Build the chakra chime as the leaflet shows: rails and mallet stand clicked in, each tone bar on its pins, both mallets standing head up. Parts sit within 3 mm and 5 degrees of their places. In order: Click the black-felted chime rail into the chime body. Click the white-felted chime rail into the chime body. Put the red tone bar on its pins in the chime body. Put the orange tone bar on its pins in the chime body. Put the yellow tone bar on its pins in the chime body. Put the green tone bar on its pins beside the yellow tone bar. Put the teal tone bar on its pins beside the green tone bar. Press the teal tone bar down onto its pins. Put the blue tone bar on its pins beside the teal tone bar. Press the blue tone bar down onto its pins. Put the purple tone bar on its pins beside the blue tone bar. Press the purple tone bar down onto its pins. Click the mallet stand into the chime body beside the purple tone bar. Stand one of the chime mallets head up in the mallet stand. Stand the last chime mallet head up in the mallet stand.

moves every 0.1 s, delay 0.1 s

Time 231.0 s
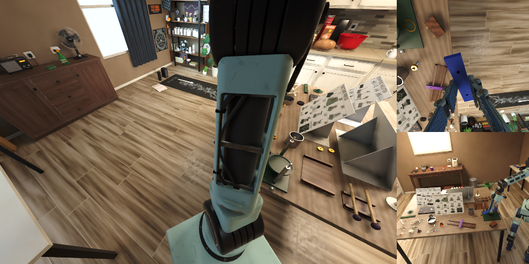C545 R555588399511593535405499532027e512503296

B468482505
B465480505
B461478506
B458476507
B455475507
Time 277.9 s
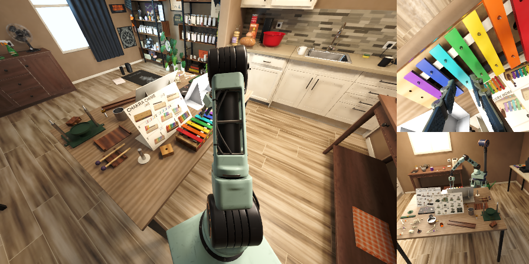C545 R507638430475593528415493447034e513528336

R473498467495517497500
R474498467496517496500
R474499468496517496500
R474500468496517497500
R474499467497518497500
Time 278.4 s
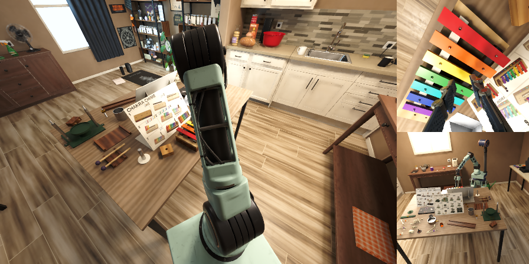C545 R492637410491596526402496481034e492518319

R474499467497518496500e464497472
R474499468498518496500e464500471
R473501467498518496500e466501471
R474500467499517496500e469502471
R475500468500517496500e469505470
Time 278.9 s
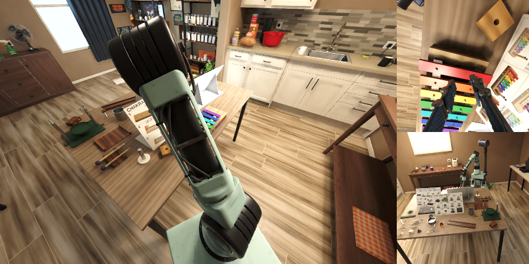C545 R479637394505597524401502512034e478516306

R474500468500518496500
R474500467500518496500
R474500467501518496500
R474500467502518496500
R474500467502517496500
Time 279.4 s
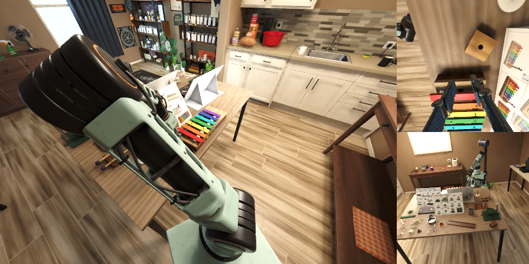C545 R463636374521595521412509547034e459521285

R474500467502517496500
R478500472502515496500
R482500476502513496500
R487500483502509498500
R491500489501506499500
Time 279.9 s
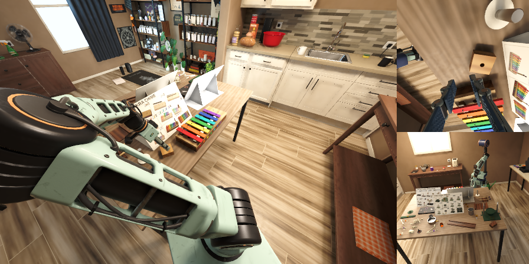C545 R451636359534592518430512570034e450528272

R496500495
hold
hold
R500500499500500500500 B499501501
B496504503
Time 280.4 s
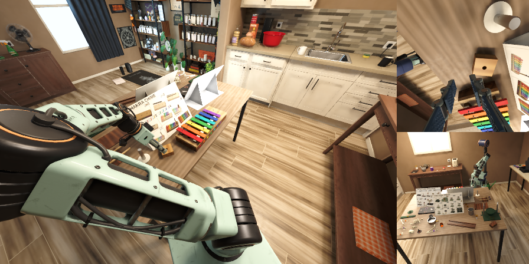C545 R449636357535592517433512573034e449529271

B490511508
R500500500 B482518515
B476524520
B471528523
B469531525
